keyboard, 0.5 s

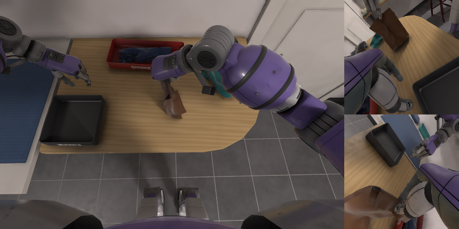R -19 450 322, 0 93 36, -100 0 1, 0, tips 14 38 124, 16 54 126, 7 45 65, -10 42 58. L -329 503 344, 0 100 0, -100 0 -1, 26, tips 15 -18 125, 15 -75 125, 6 -43 74, -10 -40 66. Base. Head 0 66. Camera 640, 0 91 41, 100 0 0

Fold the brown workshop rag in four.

R> a42 f6 w2 L> x1
